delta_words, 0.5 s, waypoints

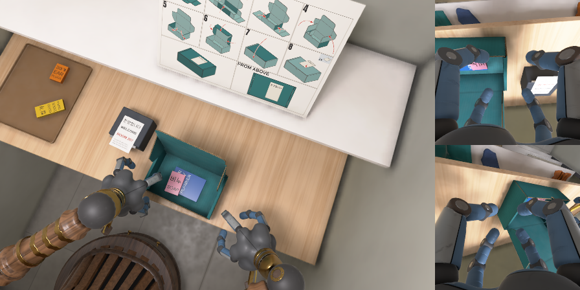R 46 994 -21, -36 83 42, -54 -56 63, 55, tips 0 -37 179, 38 0 178, 0 38 178, -37 0 179. L -253 1002 107, 8 94 32, -93 19 -32, 94, tips 0 57 179, 57 1 179, 0 -57 179, -57 0 179. Base. Camera 1134, 0 97 22, 100 0 0

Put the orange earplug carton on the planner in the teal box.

R right 0 tipaway 0 open 1i500500500m500500500r500500500 L left 113 down 4 away 88 tipaway 1 ccw 1 tipright 1 close 1t500500500i500500500m500500499r500500500 B500500500
